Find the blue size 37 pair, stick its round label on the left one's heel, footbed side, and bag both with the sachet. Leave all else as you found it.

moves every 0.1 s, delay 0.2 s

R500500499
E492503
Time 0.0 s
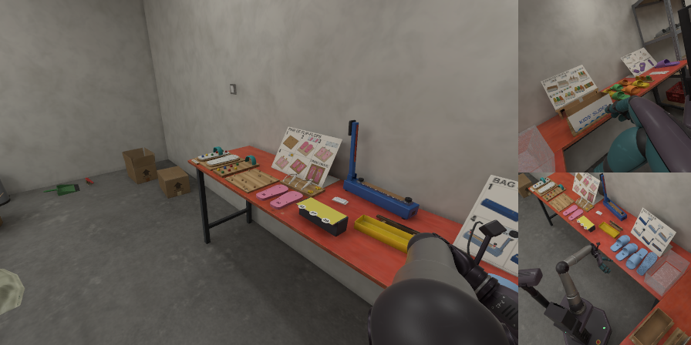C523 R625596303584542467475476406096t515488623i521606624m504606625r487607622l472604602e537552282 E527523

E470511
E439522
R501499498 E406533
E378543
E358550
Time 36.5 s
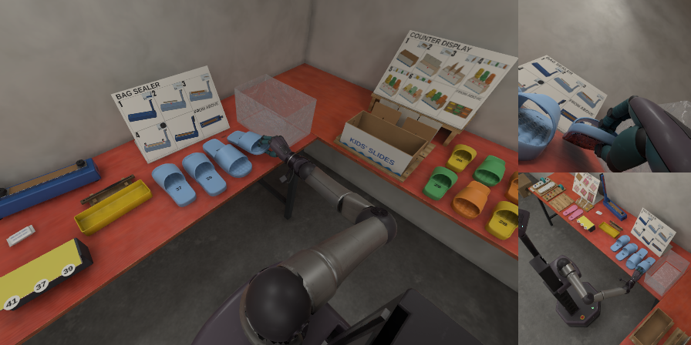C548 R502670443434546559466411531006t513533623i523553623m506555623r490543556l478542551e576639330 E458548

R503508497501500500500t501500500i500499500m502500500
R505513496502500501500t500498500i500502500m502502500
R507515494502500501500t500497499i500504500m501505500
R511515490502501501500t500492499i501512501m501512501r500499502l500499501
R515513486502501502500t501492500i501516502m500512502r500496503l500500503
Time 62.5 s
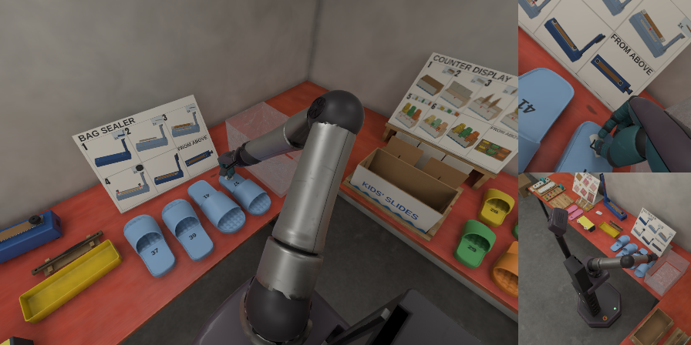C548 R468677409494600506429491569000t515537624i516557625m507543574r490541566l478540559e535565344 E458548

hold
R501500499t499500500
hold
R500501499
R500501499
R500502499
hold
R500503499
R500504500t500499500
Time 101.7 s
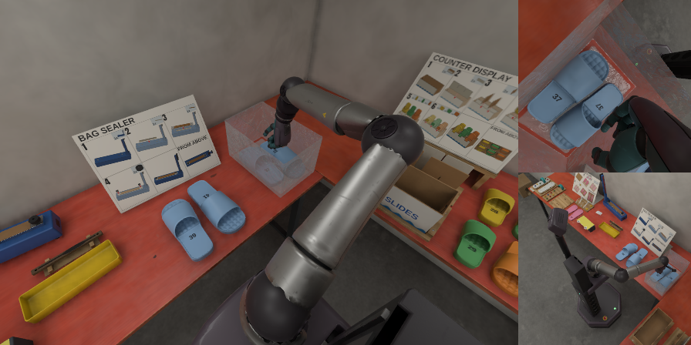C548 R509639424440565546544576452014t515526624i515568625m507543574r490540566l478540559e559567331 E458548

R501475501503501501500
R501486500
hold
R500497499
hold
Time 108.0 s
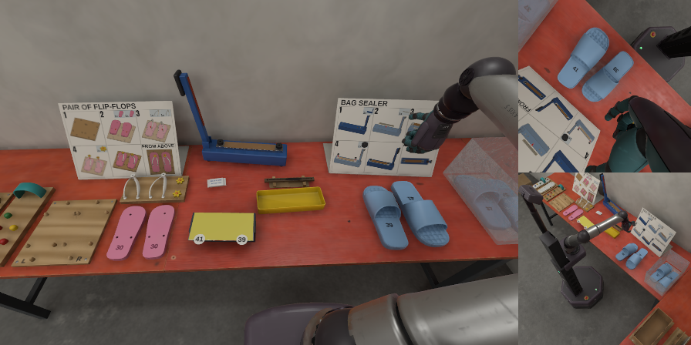C548 R626606371503557582498582443051t515502624i515592625m507544574r490540566l478540559e598552260 E505548

hold
hold
hold
hold
hold
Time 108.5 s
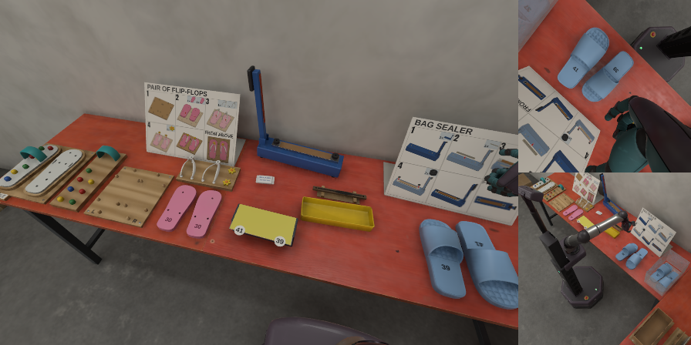C547 R645606350516557580489582444051t515502624i515592625m507544574r490540566l478540559e602552245 E514548

R494501501500499499500
R487504504499497498500
R475509509497494495500
R463514514496491493500
R449519520495488490500
R438523523494485488500
R430524526493483487500
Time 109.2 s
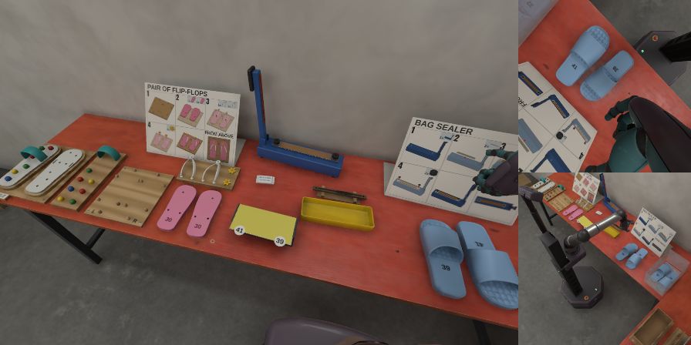C547 R637610353513559579498580440051t515502624i515592625m507544574r490540566l478540559e599549247 E514548

R427525527493483487500
R426524527493483487500
R425524527493483487500
R425523527493482486500
R425523527493482486500
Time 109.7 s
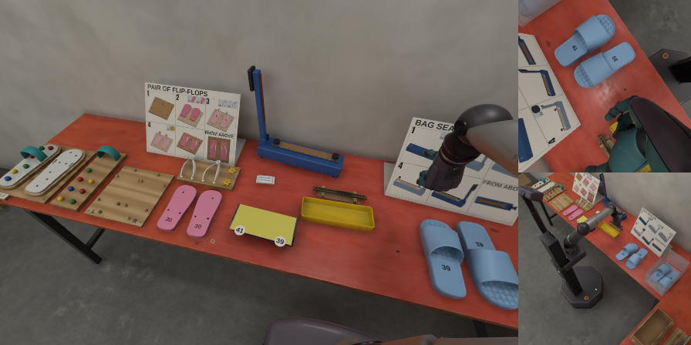C547 R608620364506565576527572436051t515502624i515592625m507544574r490540566l478540559e592545260 E514548

R425522527493482486500
R425522527493483487500
R425523527493483486500
R425524527493483486500
R425525527493482486500
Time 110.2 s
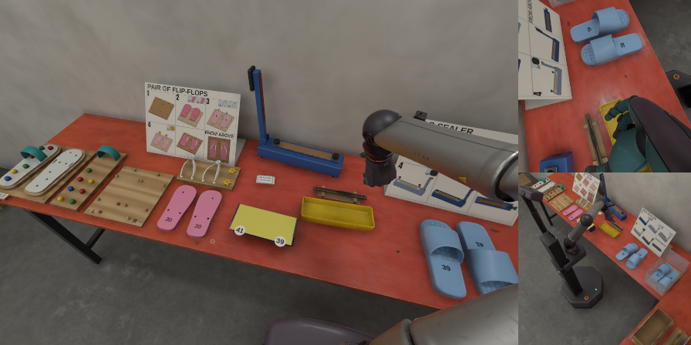C547 R577630376501572569556557440051t515502624i515592625m507544574r490540566l478540559e585546282 E514548

R426526527493482486500
R427527527493481485500
R428529528493481485500
R429532529493481485500
R430534529493481485500
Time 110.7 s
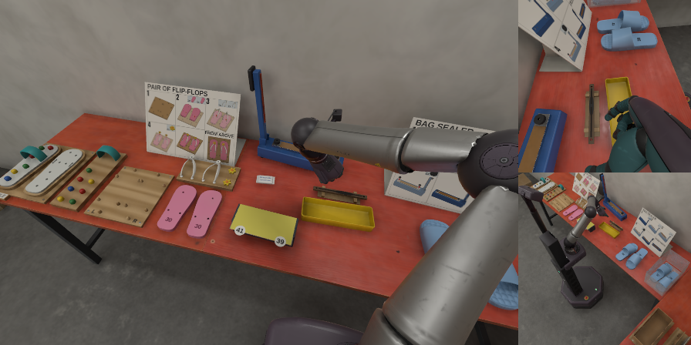C547 R546642388500579561580536453051t515502624i515592625m507544574r490540566l478540559e571557309 E514548

R432537529492480484500
R436539528493480484500
R445538525493482485500
R454533521495485487500
R467525515496489491500
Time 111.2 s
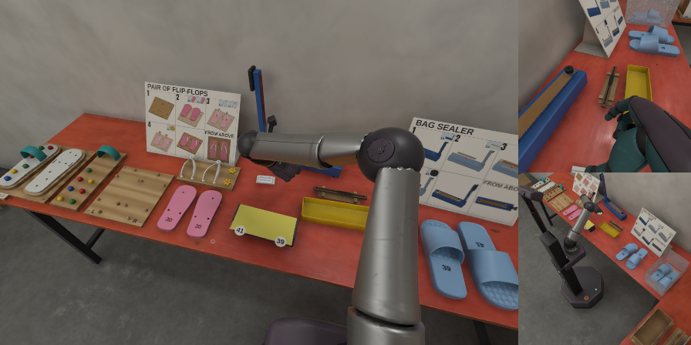C547 R518657400503585552596512475051t515502624i515592625m507544574r490540566l478540559e547575328 E514548

R479516510498492494500
R490508505
hold
hold
hold
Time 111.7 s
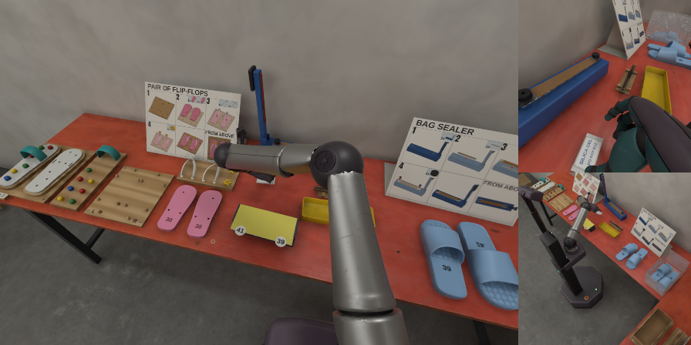C547 R507666405506587548599500488051t515502624i515592625m507544574r490540566l478540559e537583331 E514548

hold
hold
R501499499
R502499499
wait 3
R501504500
R501511502
R502521505
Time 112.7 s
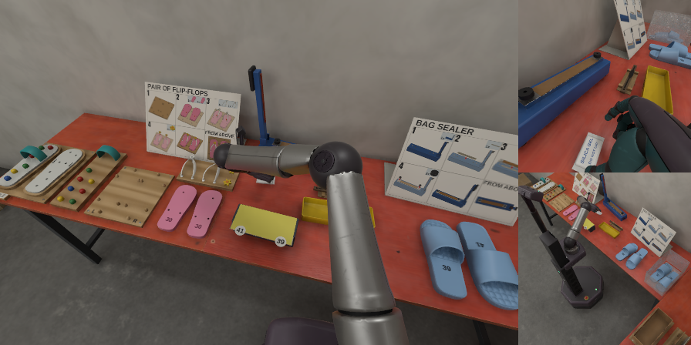C547 R507666405506587548599500488051t515502624i515592625m507544574r490540566l478540559e537584332 E514548

R502528508500499500500
R502531508
R501529506
R501523503500500500500
R501518502
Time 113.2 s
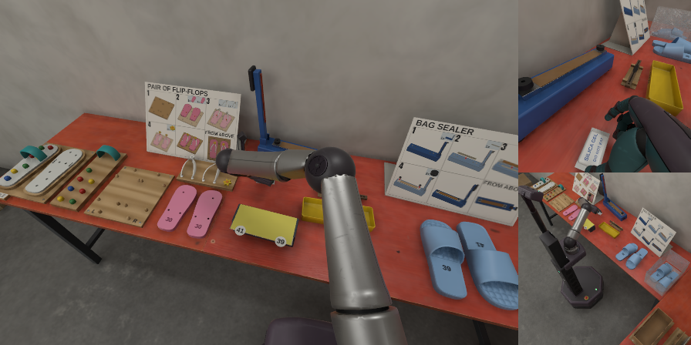C547 R507676408505588548599500489051t515502624i515592625m507544574r490540566l478540559e535591334 E514548

hold
R501505500
hold
hold
hold
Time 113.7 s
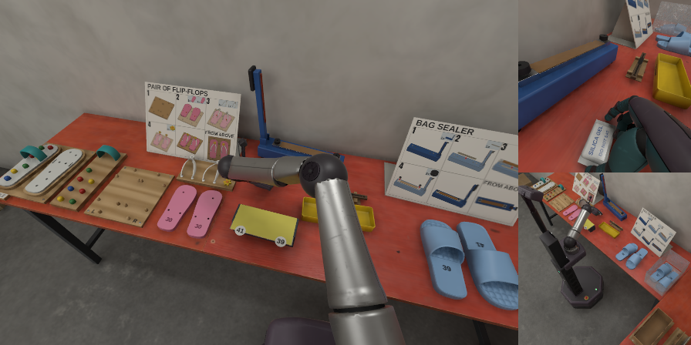C547 R507682409506588548599500489051t515502624i515592625m507544574r490540566l478540559e534595335 E514548

Rt500506500i500495500
hold
Rt500506500i500495500
Rt501505500i500495500
Rt500505500i500495500
Rt500505500i500495500
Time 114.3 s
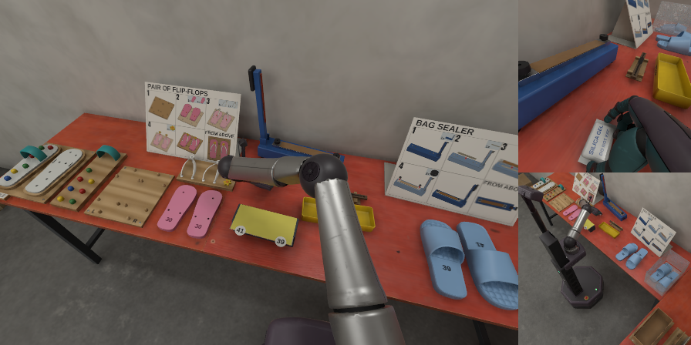C547 R507682409505588548599500489041t515509624i515585625m507544574r490540566l478540559e534595335 E514548

Rt500499500i500499500
Rt500503500i500496500
Rt501508500i501492500m500500497r500500498l501500498
Rt501512499i501489499r500500497
Rm500500497l501500497
Rt501512499i501488499m500500497r500500497
Rt500512499m500500497r500500497l500500498
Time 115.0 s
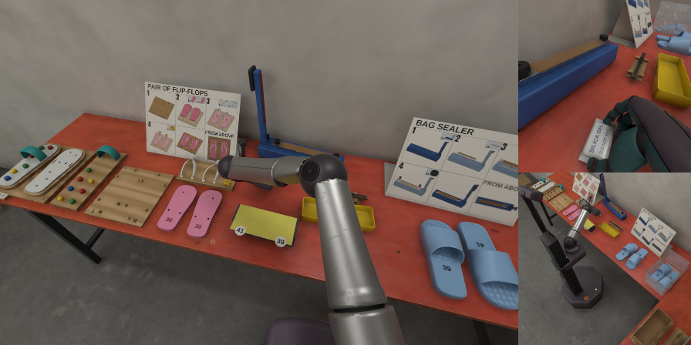C547 R507682409505588548599500489035t515513624i515581625m507544571r491540563l479540557e534595335 E514548

Rm500500497r500500497l500500498
Ri500489499m500500497r500500497l500500498
hold
Rt501511499m500500497r500501497l500501498
hold
hold
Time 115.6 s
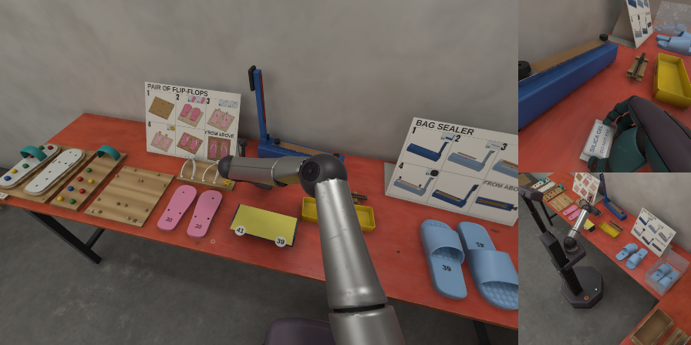C547 R507682409505588548599500489033t515514624i515580625m507544566r491540559l479540554e534595335 E514548

Rm500501498r499501499l500501498
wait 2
R501496498r500502499
R501491497
R500481496
R500469493
R501454490501501500500
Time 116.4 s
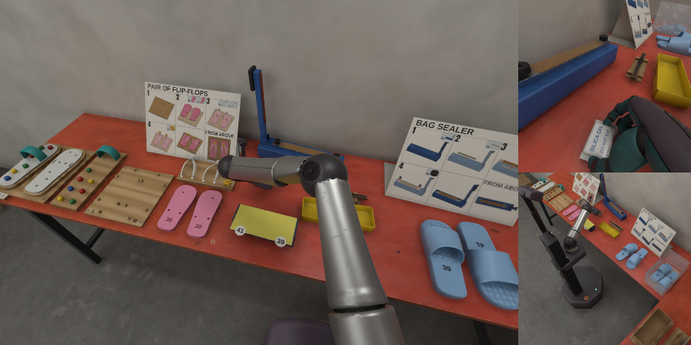C547 R507681409505588548599500489033t515514624i515580625m507545563r490543556l478542551e535593335 E514548

R504440488503503499500
R513434488508508497500
R527435491514516493500
R541441496520522491500e505477489
R551448501523525491500
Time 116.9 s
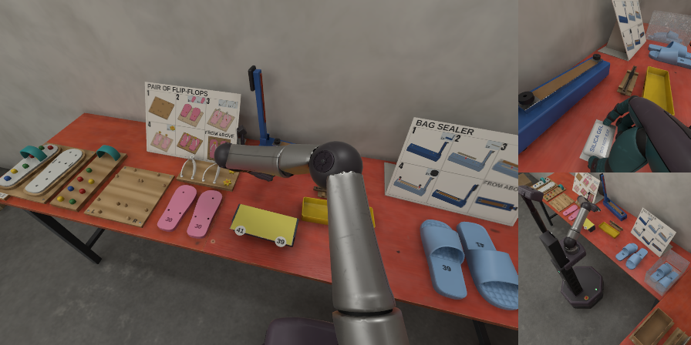C547 R509660405509585552599499484033t515514624i515580625m507545563r490543556l478542551e538579329 E514548

R553456503523523492500
R549464504520519494500
R539473503516515495500
R528481502511510497500
R517488500507506498500
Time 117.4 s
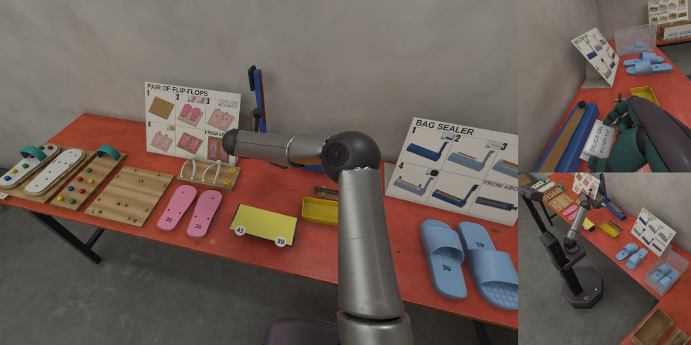C547 R530640407537564567589498454033t515514624i515580625m507545563r490543556l478542551e541572326 E514548

hold
hold
hold
hold
B500499500
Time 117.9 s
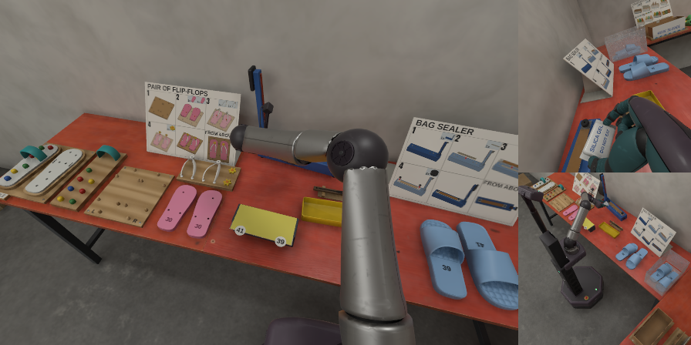C547 R536636408543557569585500447033t515514624i515580625m507545563r490543556l478542551e542572326 E514548

B499494500
B498483500
B496471500
B495459501
B494450501
B493442501
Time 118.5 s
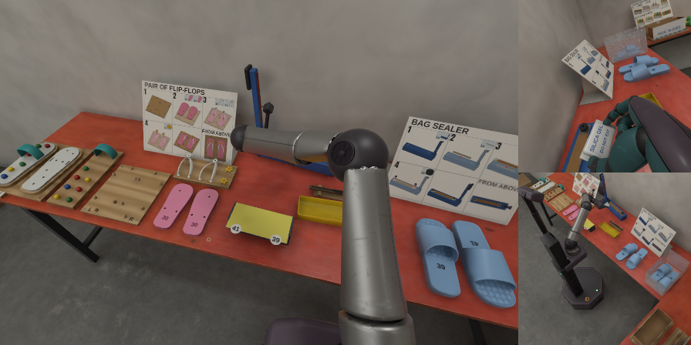C547 R537636407543557569585500447033t515514624i515580625m507545563r490543556l478542551e546571324 E514548

B492437500
B491435501
B491435501
B492437501
B493441500
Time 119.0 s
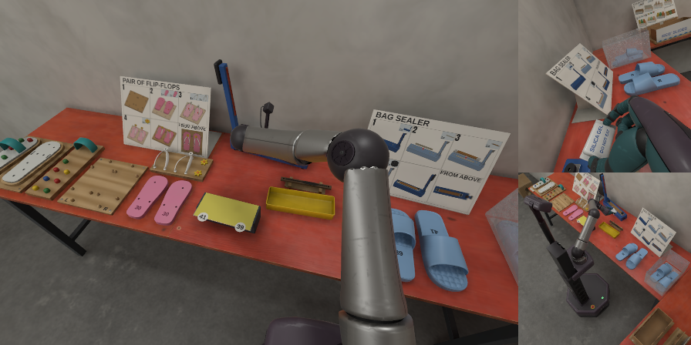C547 R536636407543557569585500447033t515514624i515580625m507545563r490543556l478542551e545572324 E514548

B494448500
B495456501
B496467501
B497478500
hold
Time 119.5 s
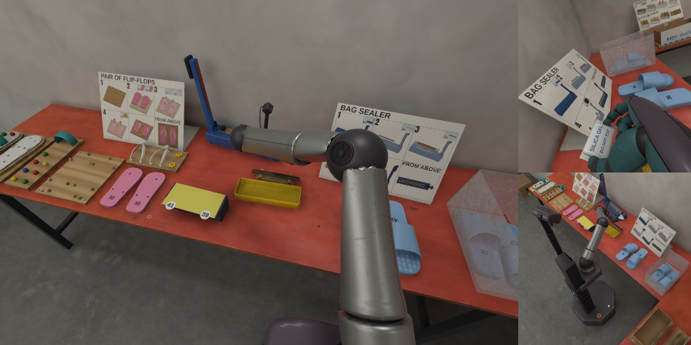C547 R536636408543558569585500447033t515514624i515580625m507545563r490543556l478542551e543572326 E514548

hold
hold
hold
hold
E498500
